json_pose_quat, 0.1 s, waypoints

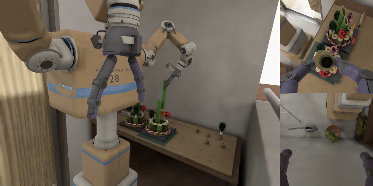R 324 -249 465, 0 0 -100, 0 100 0, 126, tips 0 -74 146, 0 74 147. L 69 484 369, -47 -25 -85, -47 88 0, 21, tips 0 20 145, 0 -18 146. Base. Camera 533 -480 560, -56 80 -23, 81 59 5
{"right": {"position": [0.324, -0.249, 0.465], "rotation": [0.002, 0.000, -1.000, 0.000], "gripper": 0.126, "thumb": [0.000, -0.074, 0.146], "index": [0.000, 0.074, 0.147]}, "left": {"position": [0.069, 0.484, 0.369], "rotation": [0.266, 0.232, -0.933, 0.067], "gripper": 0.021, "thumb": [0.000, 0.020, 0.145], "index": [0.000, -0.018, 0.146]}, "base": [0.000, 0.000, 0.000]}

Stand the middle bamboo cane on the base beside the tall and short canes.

{"right": {"position": [0.324, -0.249, 0.464], "rotation": [0.001, 0.000, -1.000, 0.000]}, "left": {"position": [0.068, 0.481, 0.331], "rotation": [0.266, 0.231, -0.934, 0.067], "gripper": 0.007, "thumb": [0.000, 0.000, 0.137], "index": [0.000, 0.011, 0.132]}}
